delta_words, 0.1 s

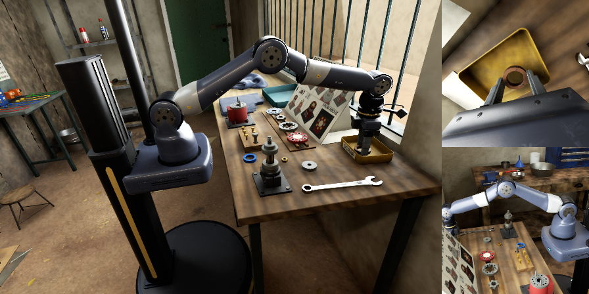R 442 458 714, -1 100 0, -27 0 -96, 50. Base. Camera 491, -6 48 87, 99 12 0

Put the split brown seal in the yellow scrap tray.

R down 11 tipaway 0 close 11 B500500500
